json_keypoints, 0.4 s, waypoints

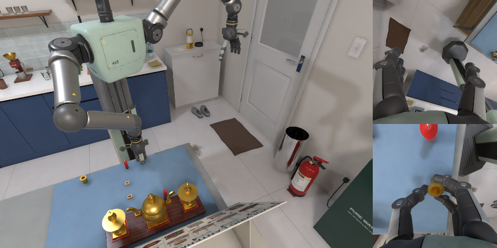R 318 -142 50, 0 1 -100, -91 40 0, 27, tips 0 -21 145, 23 6 146, 0 23 147, -23 3 145. L 455 472 517, 0 0 -100, 0 -100 0, 126, tips 0 76 145, 23 -74 147, 0 -74 147, -23 -74 147. Base. Camera 1035 -498 906, -54 56 -63, 74 68 -3
{"right": {"points": [317.7, -143.0, 169.7, 339.3, -151.9, 49.7, 296.2, -132.9, 49.8], "thumb": [0.0, -21.4, 144.6], "index": [23.0, 5.6, 145.5], "middle": [0.0, 23.5, 146.5], "ring": [-23.0, 3.4, 145.5]}, "left": {"points": [455.7, 472.4, 636.7, 455.5, 399.2, 516.8, 455.5, 545.3, 516.5], "thumb": [0.0, 75.7, 144.9], "index": [23.0, -74.1, 146.5], "middle": [0.0, -74.1, 146.5], "ring": [-23.0, -74.1, 146.5]}, "base": [0.0, 0.0, 0.000]}

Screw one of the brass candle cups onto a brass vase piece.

{"right": {"points": [322.3, -147.9, 192.2, 336.8, -153.2, 72.1, 307.6, -141.5, 72.2], "thumb": [0.0, -12.0, 140.9], "index": [23.0, 3.2, 144.9], "middle": [0.0, 14.2, 143.7], "ring": [-23.0, -0.6, 144.5]}, "left": {"points": [455.6, 472.4, 636.6, 455.4, 399.3, 516.7, 455.4, 545.4, 516.6]}}
